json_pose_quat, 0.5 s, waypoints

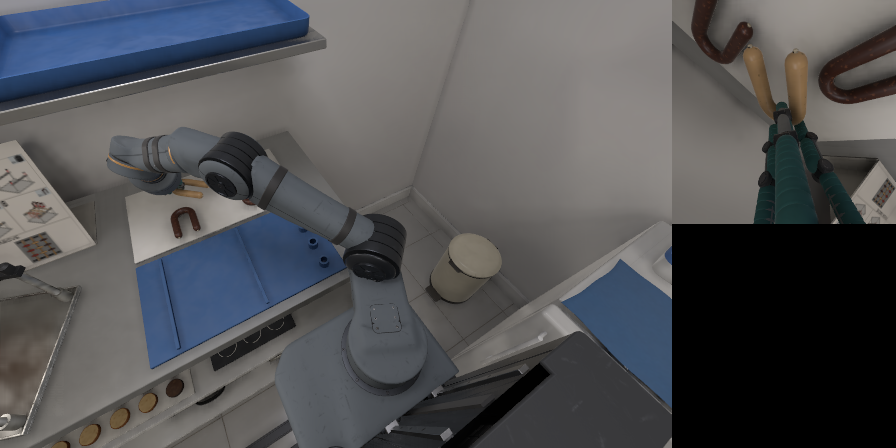R 739 268 85, 61 2 -79, -79 -2 -61, 26. Base. Camera 4 132 669, 51 -30 -81, -50 -87 0
{"arm": {"position": [0.739, 0.268, 0.085], "rotation": [0.230, -0.677, 0.662, -0.224], "gripper": 0.026}, "base": [0.000, 0.000, 0.000]}

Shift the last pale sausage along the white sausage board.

{"arm": {"position": [0.690, 0.383, 0.080], "rotation": [0.189, -0.566, 0.758, -0.265], "gripper": 0.020}, "base": [0.000, 0.001, 0.000]}
